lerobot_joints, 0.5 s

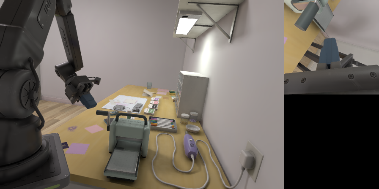R joints -61 29 116 136 -78 60, 214 201 198, 38 -72 -58, 27 -52 81, 0. Camera 48 -364 386, 55 80 -23, 83 -55 10
{"j1.pos": -61.0, "j2.pos": 28.7, "j3.pos": 115.6, "j4.pos": 135.8, "j5.pos": -77.7, "j6.pos": 60.2, "grip.pos": 0}

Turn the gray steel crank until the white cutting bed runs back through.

{"j1.pos": -59.9, "j2.pos": 36.2, "j3.pos": 108.3, "j4.pos": 134.9, "j5.pos": -77.0, "j6.pos": 59.9, "grip.pos": 0}
